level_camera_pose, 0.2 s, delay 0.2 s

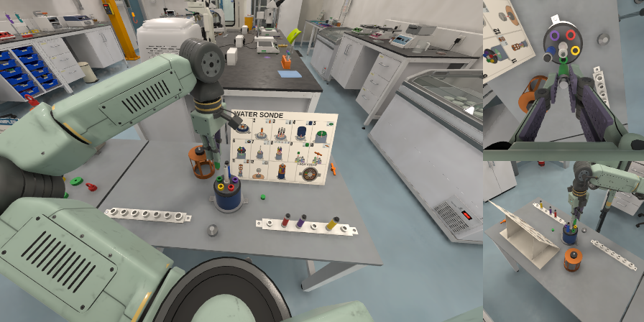R -79 331 364, -1 100 0, -41 -1 -91, 16. Base. Camera 581, 0 71 71, 100 0 0
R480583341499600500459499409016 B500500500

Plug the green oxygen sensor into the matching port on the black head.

R480593341500600500459500409000
